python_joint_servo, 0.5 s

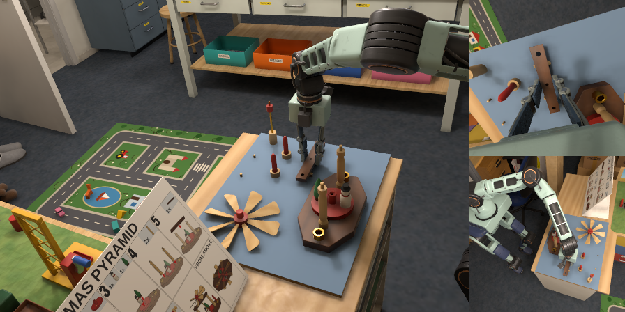R joints -27 73 -55 82 -114 -60 39, 606 -53 42, 1 1 -100, -99 -13 -1, 27. Torso joints 338. Camera 165 797 788, 52 -61 -60, -82 -55 -14
arm.servo_j([-0.471, 1.266, -0.966, 1.433, -1.998, -1.052, 0.686])
arm.gripper.move(0.027)
torso.move(0.338)

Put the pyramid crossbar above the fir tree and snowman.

arm.servo_j([-0.541, 1.206, -0.994, 1.495, -2.024, -1.067, 0.710])
arm.gripper.move(0.000)
